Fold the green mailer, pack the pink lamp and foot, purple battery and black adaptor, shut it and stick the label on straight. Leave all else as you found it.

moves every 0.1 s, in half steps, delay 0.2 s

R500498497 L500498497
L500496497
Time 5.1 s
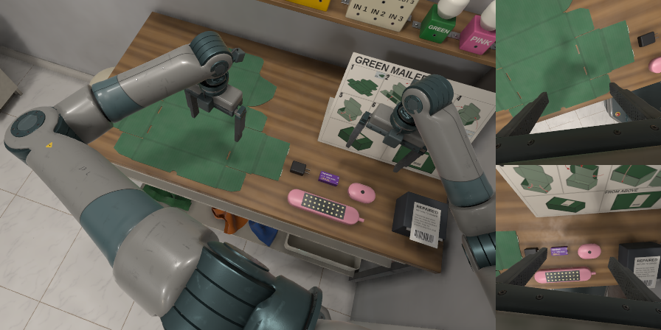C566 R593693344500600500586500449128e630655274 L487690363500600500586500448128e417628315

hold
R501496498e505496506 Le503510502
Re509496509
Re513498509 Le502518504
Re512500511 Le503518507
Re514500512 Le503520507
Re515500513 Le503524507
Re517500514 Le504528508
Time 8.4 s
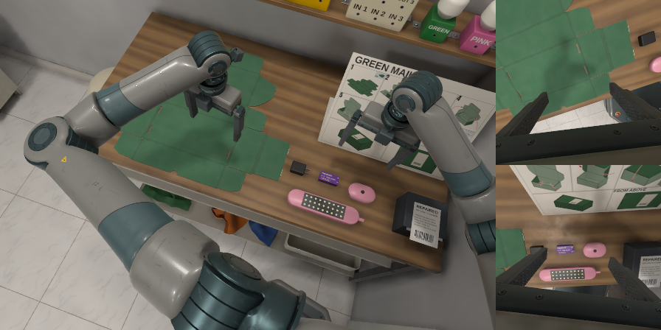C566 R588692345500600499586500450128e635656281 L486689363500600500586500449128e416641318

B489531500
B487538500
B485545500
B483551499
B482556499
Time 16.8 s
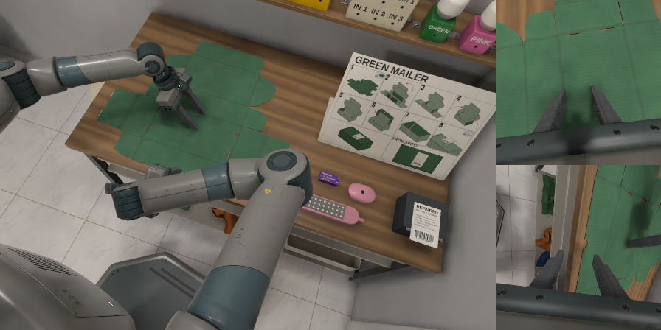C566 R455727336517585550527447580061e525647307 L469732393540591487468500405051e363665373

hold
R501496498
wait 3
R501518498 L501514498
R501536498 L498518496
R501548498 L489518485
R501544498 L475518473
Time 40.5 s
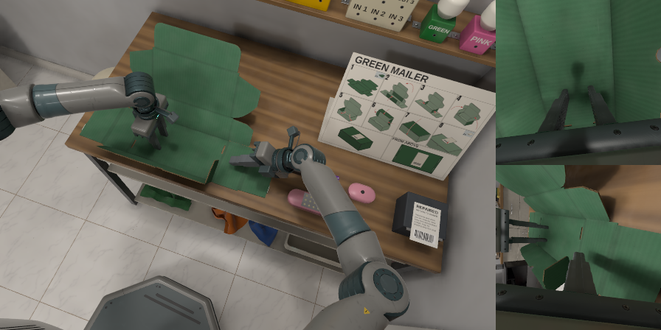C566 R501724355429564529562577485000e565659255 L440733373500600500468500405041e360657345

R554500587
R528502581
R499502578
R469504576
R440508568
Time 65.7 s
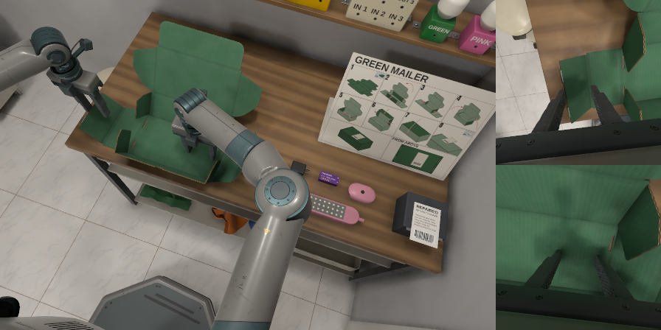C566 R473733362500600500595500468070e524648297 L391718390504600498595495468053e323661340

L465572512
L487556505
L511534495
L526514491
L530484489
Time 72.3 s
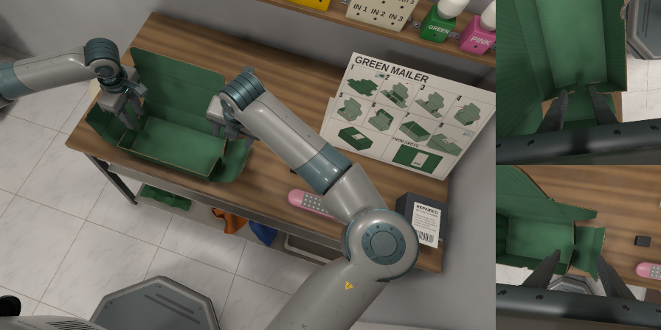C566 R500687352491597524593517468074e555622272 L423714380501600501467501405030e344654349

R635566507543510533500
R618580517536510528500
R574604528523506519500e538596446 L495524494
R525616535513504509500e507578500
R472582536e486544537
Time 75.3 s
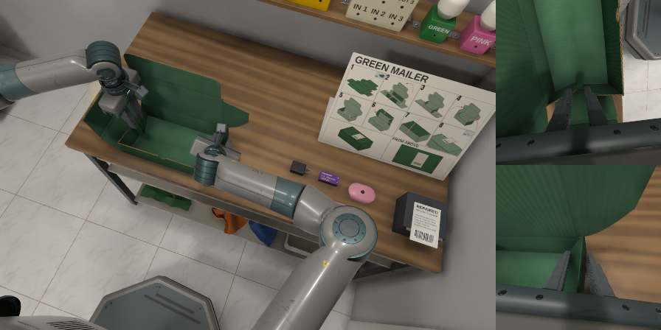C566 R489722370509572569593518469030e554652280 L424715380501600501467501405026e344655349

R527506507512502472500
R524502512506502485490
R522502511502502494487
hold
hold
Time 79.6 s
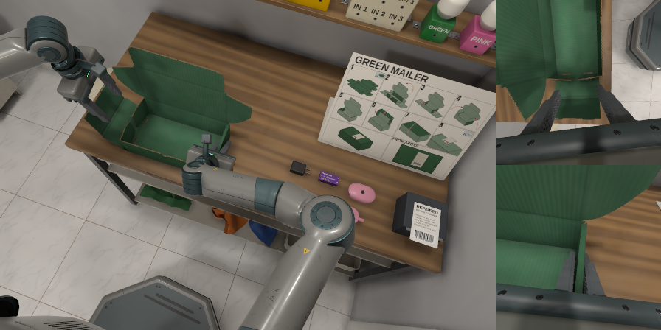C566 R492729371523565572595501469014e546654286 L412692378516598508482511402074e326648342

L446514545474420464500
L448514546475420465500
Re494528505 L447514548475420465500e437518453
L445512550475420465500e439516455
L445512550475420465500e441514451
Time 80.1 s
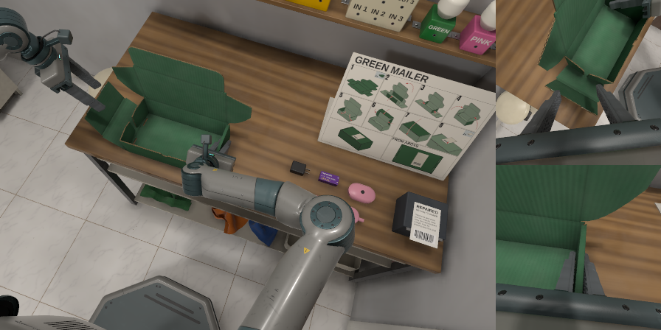C566 R492729371523564573595501469014e546654286 L402694387537593507538491408074e312653333

L444512551475420465500e446514452
L446516552477420467500
L449528555480426469500
L460546557482438473500
L485582548488460482500
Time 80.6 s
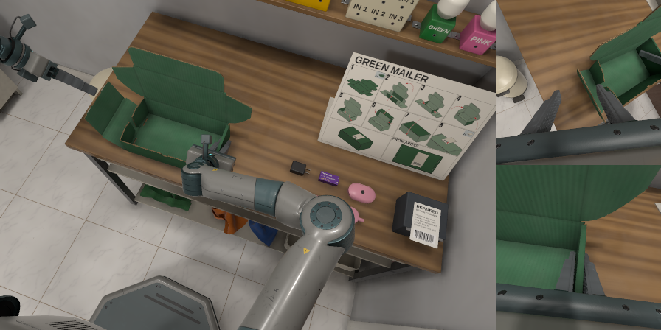C566 R492729371523564573595501469014e546654285 L389697399553583519578461451074e298657322

L517606534
L549580510
L570530491
L589480475502498501500e528494527
L602460467e532490530
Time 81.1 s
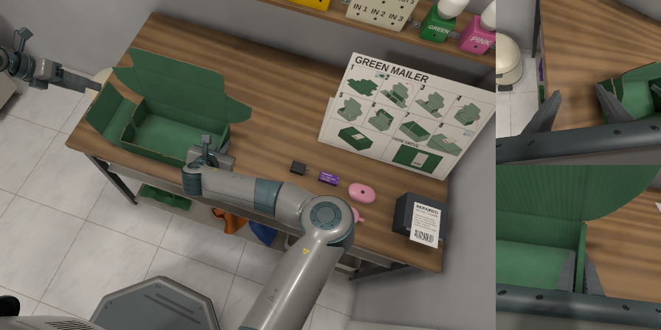C566 R492729371523564573595501469014e546654285 L388712406557579525582450473074e299662322

L609464464e539490535
L607478463500500500500e546494540
L606500465
L606516465
L607534466503500500500
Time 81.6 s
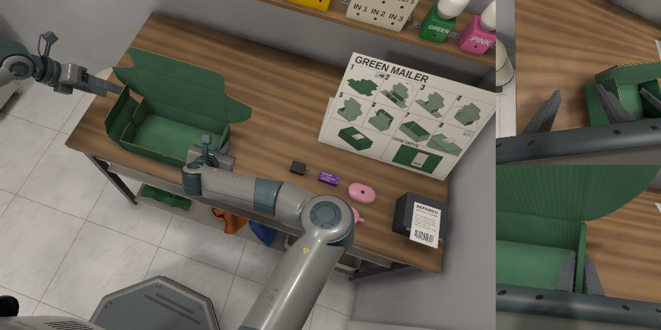C566 R492729371524564573595501469014e546654286 L408707401556579527583450474074e306660328

L602546467507498500497
L572556475515494503500
L538556485520492509488
L509550494528490515500
L493542500535490523487
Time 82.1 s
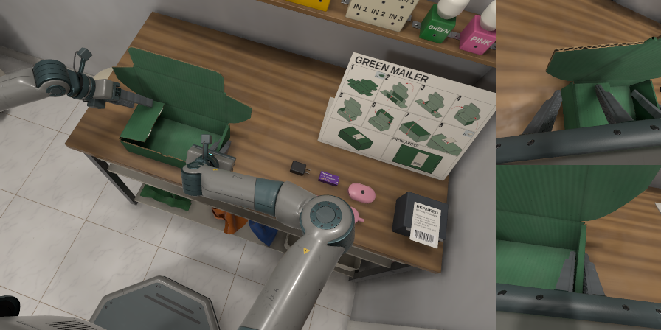C566 R492729371523564573595501469014e546654286 L429715394555577532583452473060e316665336

L490534503541490529500e521514512
L492530501544490531490
L488518506547490533487
L487514505547494533491
L485508511544496528500
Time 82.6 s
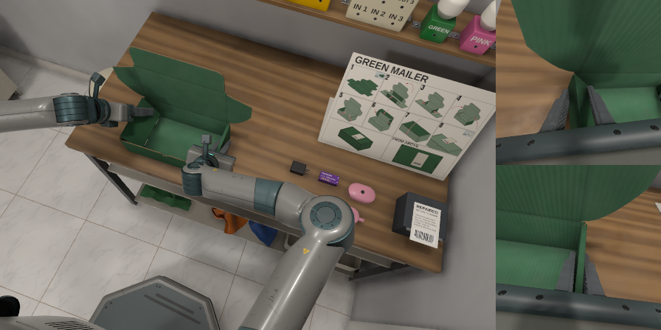C566 R492729371523564573595501469014e546654286 L428721394540575553591472470037e319667337

L484506516538496522490
L486506520525498513500
L491502523513498506490
L492502521505498503487
L494500515
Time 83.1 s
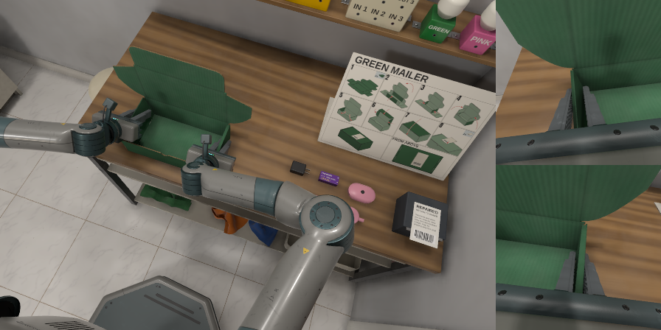C566 R492729371524564573595500468014e546654286 L426723395526561574595498468021e325672340

hold
R508518503
hold
hold
L494506508
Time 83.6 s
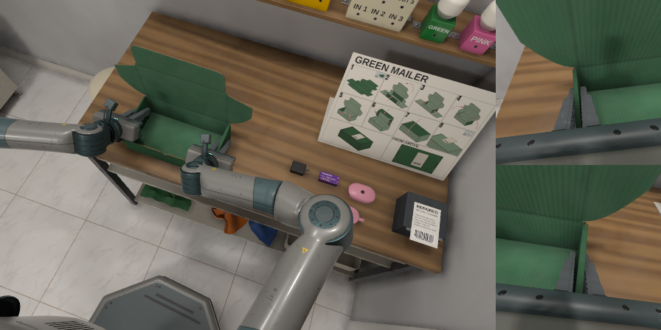C566 R492729371525564572595500468014e545654286 L426724396527561575594499467010e324673340

L494514508
L494526508e506510502
L494540508
L494552508
L494560505
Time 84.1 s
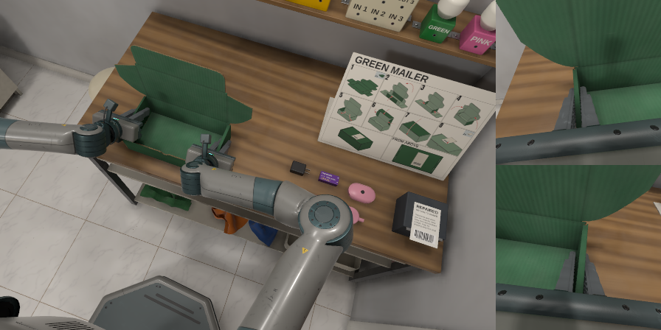C566 R492729371525564572595500468014e545654286 L426724397527560576595499467010e324673339

L493558503
L492562504
L494554505
L494550508
hold
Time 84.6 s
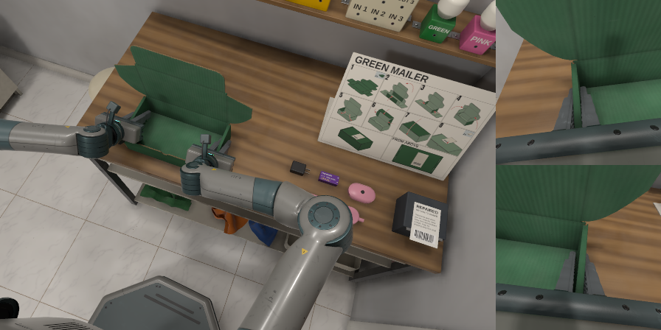C566 R492729371525564573595500468014e545655286 L426728397526562574595499468010e325674340

hold
hold
R508508503511500495517 L496520512512496496520
R508496503 L496498512
R508480503e504494498 L496478512e497500498
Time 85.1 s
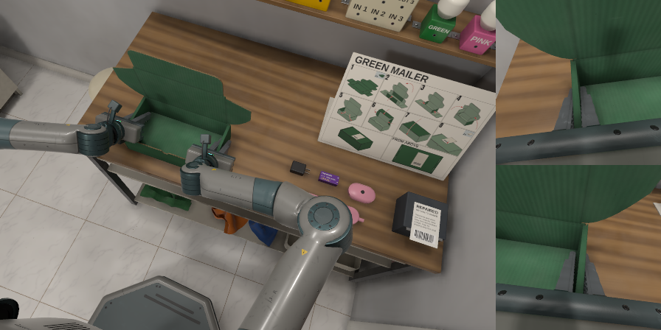C566 R492729371525564573595500468014e545655286 L426729396525565572595500467010e326674340

R508460503e504480498 L496452512e496488499
R506430502e503458495 L497414505512500496500e488464499
R503402495e507438490 L493376493508506499520
R512386484500494497500 L486368488504520505500
R528388474492486494500 L481384489501536513500
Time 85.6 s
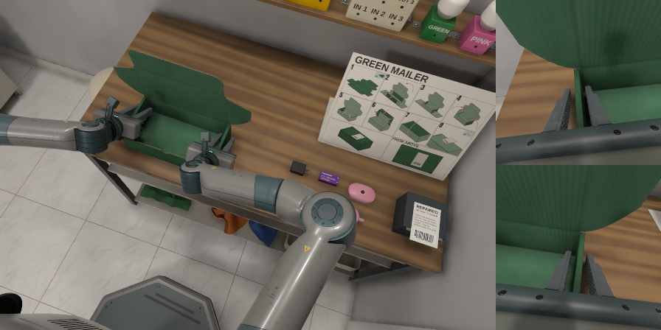C566 R493722372526561575595500468031e546652286 L425722398525562575595500469044e325672340

R552416458478466489500 L474412492498554523500
R573448442467450484500e589414399 L469430492496566529500
R587474429459438481500e592420384 L464442492495572531500
R593486424459434481500e581426381 L463446491495574531500e447442460
R590492424459436481500e563428390 L463450491495574531500e463450469
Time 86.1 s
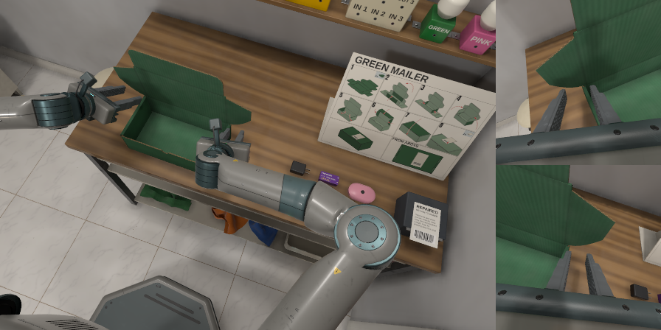C566 R501705365516568571599490487031e556634275 L420701396538567564580511441050e313658334

R589492426461438482540e546434403 L461450492496572529500
R592498425461440482540e537452416 L460452491495570531500
R598506424461440482540e538480426 L458454490495570531500
R607520421461440482524e539506434 L458452487495572531500
R616534415461438482500e539526444 L456450486494574533500
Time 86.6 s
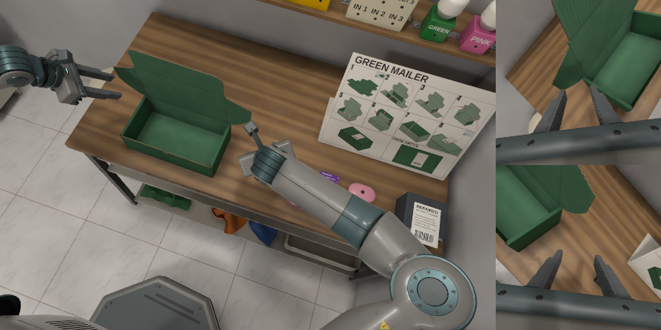C566 R520703350499585552591480535071e570620252 L412691395549578539537521410050e305648328

R624544411461438482500e535534454 L453448487494578533500
R628548409459438481500e530538465 L449446489495578535500
R627546411459438481500e521536481 L454454489496568529500
R622544415461440482500e515530489 L469470492498544520500
R613540420466446483500e510524497 L485486494
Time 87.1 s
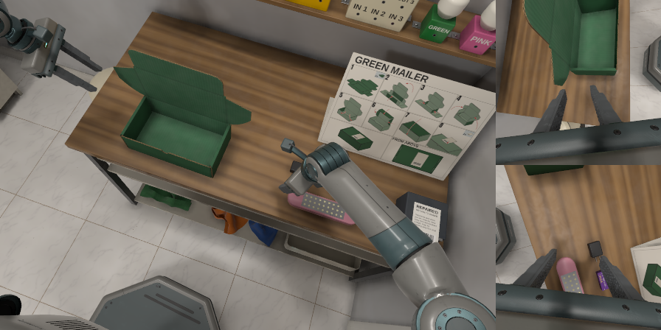C566 R547712332494597522561486578090e579625238 L401680393541591508476519405050e312641332

R600534431470452484500 L495496497499506504500
R577524447476464488500
R547514467486478492500
hold
hold
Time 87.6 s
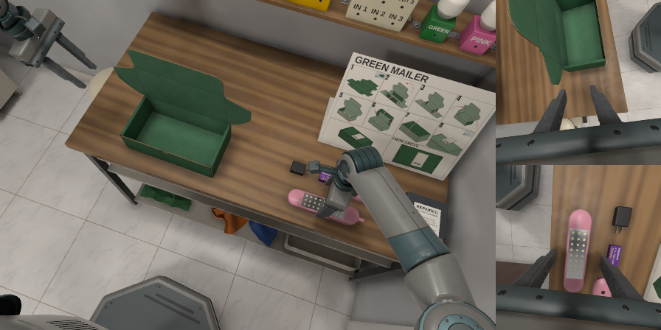C566 R566718320498600502534499594090e581628237 L399679392538593503467517407050e314639333

hold
hold
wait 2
L499498494
hold
hold
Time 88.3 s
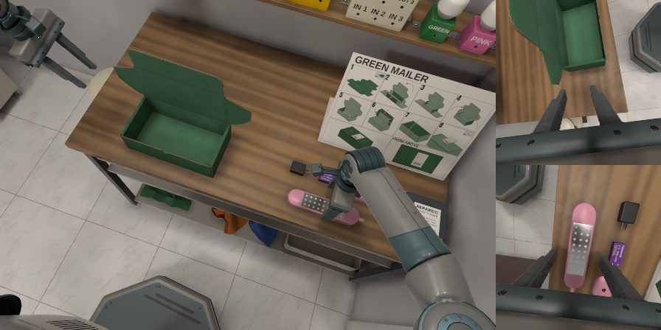C566 R567719319499600500532500595090e581629237 L399679392538593504467517407050e314639333

L500498497
hold
hold
R500534497500500500486
R498564496
R499582494
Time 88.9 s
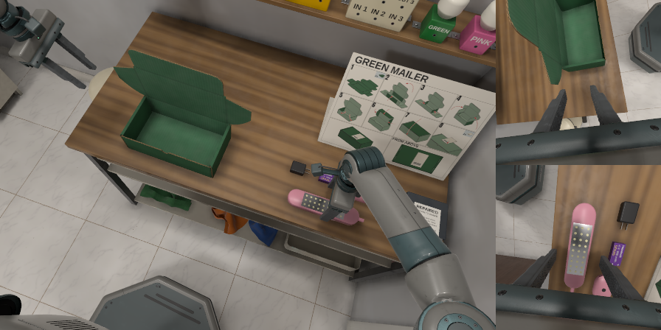C566 R567719319500600500532500595088e581629237 L399679392538593504467517407050e314639333

R498572496
R500546497
R500522497
hold
hold
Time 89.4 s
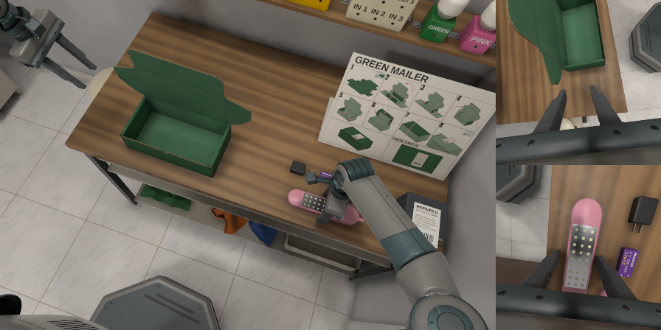C566 R567732318500600500532500595076e582635239 L399679392538593504467517407050e314639333

hold
R500498497500500500466
hold
hold
hold
hold
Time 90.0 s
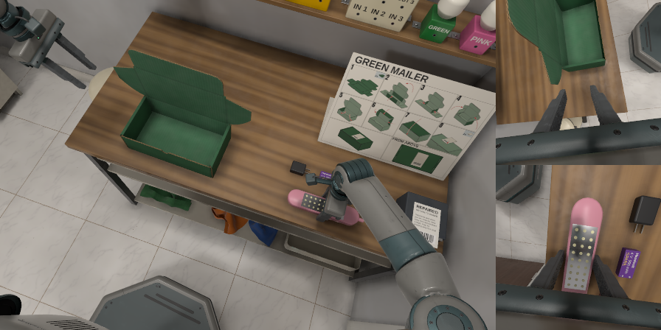C566 R567732318499600500532500595053e582636239 L399679392538593504467517407050e314639333

hold
R500464500
R496430502
R477398515
R449388530e474446530
R418404554e457446560
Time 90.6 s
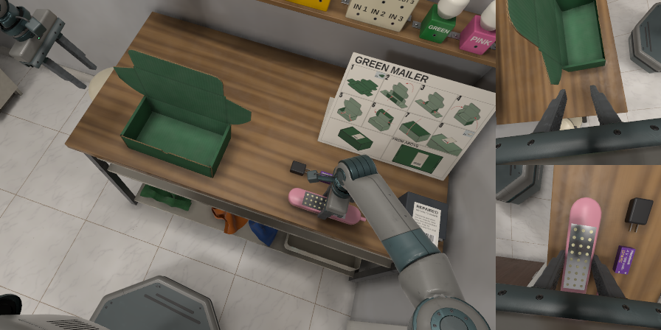C566 R567726319499600500532500595053e582634238 L399679392538593504467517407050e314639333

R390426572e443454587
R376448582e433466602
R370454587500502500500e425472606
R368454586e419474604
R367456585e414478601
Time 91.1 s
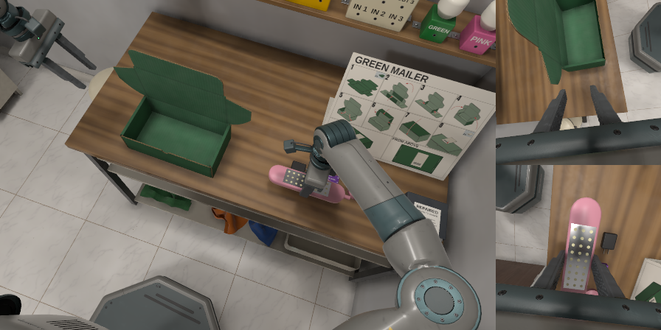C566 R548710331500600500532500595053e574624249 L399679392538593504467517407050e314639333

R361462578e411484599
R357472570e407488593
R351484559e406494588
R347490551e402496583
R344494544e399500578
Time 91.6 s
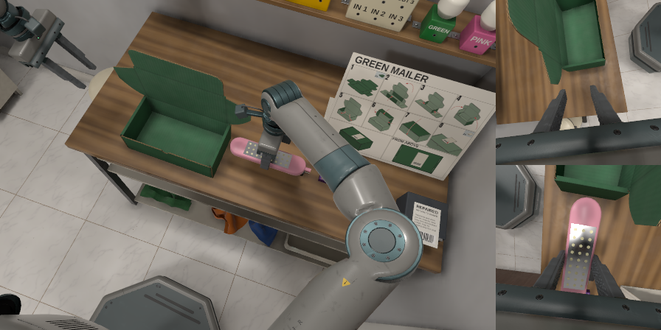C566 R517703349500600499533501594053e552619273 L399679392538593504467517407050e314639333

R345496542e392502576
R344498541e388508572
R344498541e379510571
R344498541e375516566
R344498541e368520561
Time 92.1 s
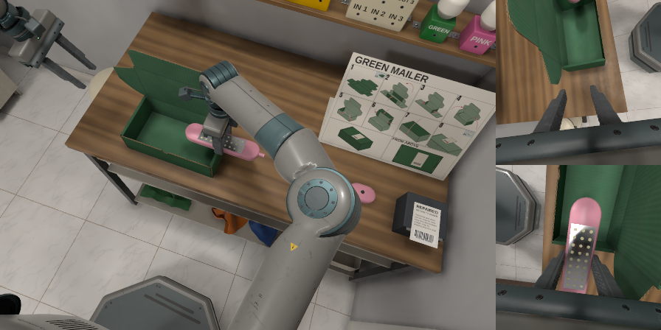C566 R484702358500600499533501594053e530619288 L399679392538593504467517407050e314639333

R347510539e368530556
R359530537503502500500
R398570526
R441604514e445574532
R479620505502500501500e478576524
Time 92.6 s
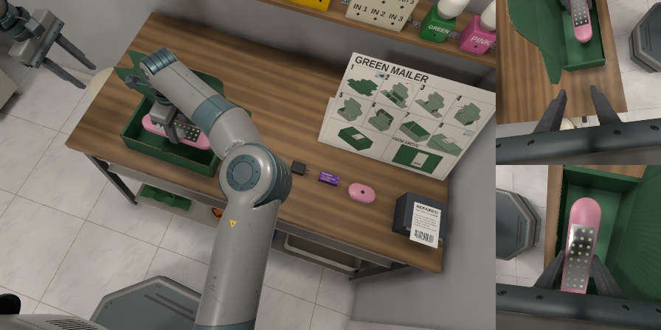C566 R456705366500600499533501594053e509622297 L399679392538593504467517407050e314639333

R497614500e489570519
R501592498
R501568496
R500540497
R501518496500500500510
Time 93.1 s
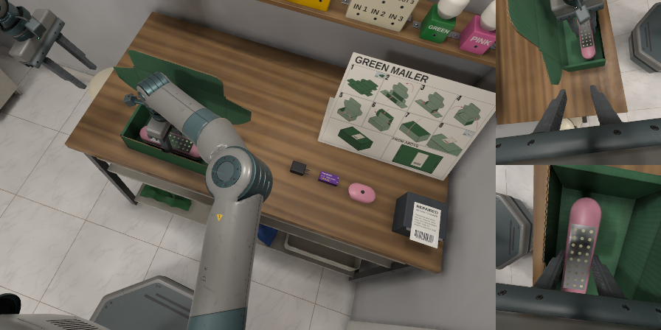C566 R451727367500600500533500594053e502636302 L399679392538593504467517407050e314639333

R502504497
hold
hold
hold
hold
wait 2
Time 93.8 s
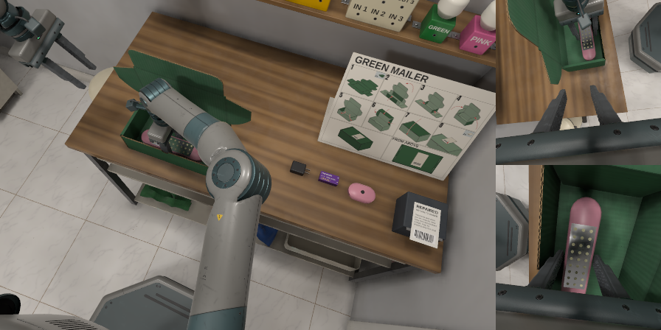C566 R451731367500600500533500594063e502639302 L399679392538593504467517407050e314639333

L502496497
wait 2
R502458497
R502418497e499456492
R505374496e502430484 L501496496
R515358493502502501500e509422480
R553378481502514501500e546426469
R594412471504530501500e586434458
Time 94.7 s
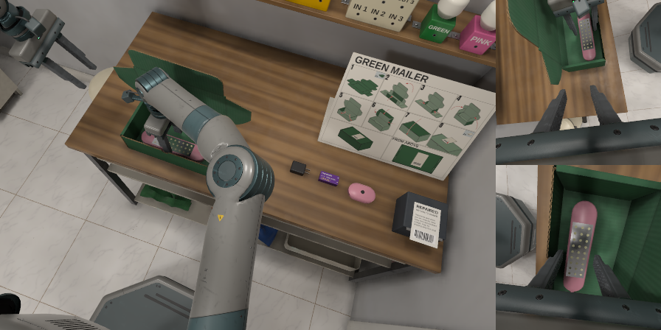C566 R452715367500600500534500594063e503629300 L399679392538593504467517407050e314639333

R631450460505542503500e617448448
R649474456505546503500e628460441
R654488452505546503500e627470435
R655492450505546503500e620476431
R654492452505548503500e616482425
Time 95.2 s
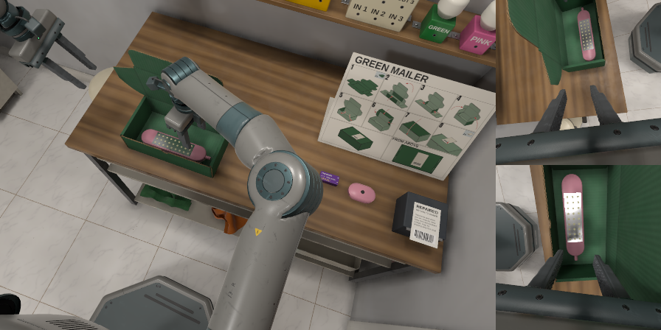C566 R473704361499600504554497584063e520618292 L399679392538593504467517407050e314639333

R657492452505548503500e609484423
R656492453506548502500e603490421
R657494452506548502540e595492418
R656498453506548502540e589500419
R657504454505546503540e582504418
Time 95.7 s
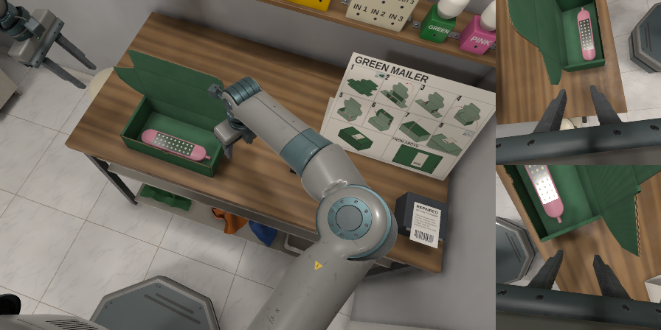C566 R508703351499600509581496558081e549613272 L399679392538593504467517407050e314639333

R656514459505546503500e576514424
R655522460505546503500e578536428
R656528463506546502500e577550429
R657532462506546502500e571552430
R657534462506546502500e564552430
